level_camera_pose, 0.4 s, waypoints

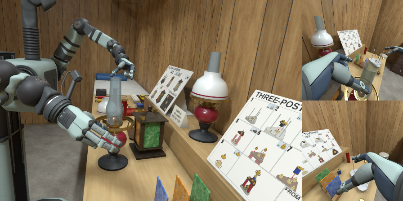R -80 203 425, 74 57 35, 44 -2 -90, 81, tips 12 -10 103, 20 89 104, 5 90 105, -8 34 55. L -114 121 847, -24 59 -77, -95 0 30, 59, tips 12 10 103, 13 -85 105, 5 -37 63, -9 -34 55. Base. Camera 502, 2 25 97, 100 -8 0
R480551356574557535544498410081t500500500i500500500m500500500r500500500 L472530462476559423405500530059t500500500i500500500m500500500r500500500 B500500500

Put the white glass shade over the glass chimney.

Ri501500500 L484534473491560420401500511058i500497499m500501500
